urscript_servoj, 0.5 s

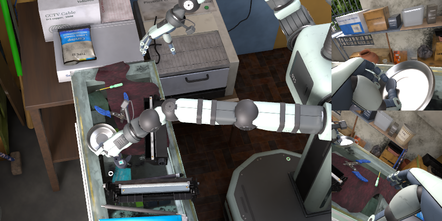R joints 145 37 53 99 56 -11 -13, 559 -188 159, 4 25 -97, 99 -16 0, 81, tips 13 -11 103, 17 89 104, 3 89 106, -10 90 103. L joints 96 -15 21 17 30 -20 33, 787 43 10, 40 -42 -81, -77 -64 -4, 10, tips 15 -23 90, 14 -55 92, 6 -37 54, -8 -35 49. Torso joints 705. Camera 828 1009 1500, -15 -58 -80, -98 21 2
servoj([2.5245, 0.6529, 0.9301, 1.7344, 0.9842, -0.1882, -0.2290]) # right
rq_move(0) # right
set_thumb([0.013, -0.011, 0.103]) # right
set_index([0.017, 0.089, 0.104]) # right
set_middle([0.003, 0.089, 0.106]) # right
set_ring([-0.010, 0.090, 0.103]) # right
servoj([1.6712, -0.2674, 0.3702, 0.2890, 0.5243, -0.3532, 0.5788]) # left
rq_move(222) # left
set_thumb([0.015, -0.023, 0.090]) # left
set_index([0.014, -0.055, 0.092]) # left
set_middle([0.006, -0.037, 0.054]) # left
set_ring([-0.008, -0.035, 0.049]) # left
set_torso([0.705])

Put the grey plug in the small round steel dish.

servoj([2.5243, 0.6524, 0.9299, 1.7329, 0.9842, -0.1893, -0.2297]) # right
set_index([0.017, 0.089, 0.105]) # right
set_middle([0.004, 0.090, 0.106]) # right
servoj([1.7061, -0.2825, 0.3340, 0.3778, 0.5234, -0.2630, 0.5910]) # left
rq_move(255) # left
set_thumb([0.015, -0.026, 0.089]) # left
set_index([0.015, -0.049, 0.090]) # left
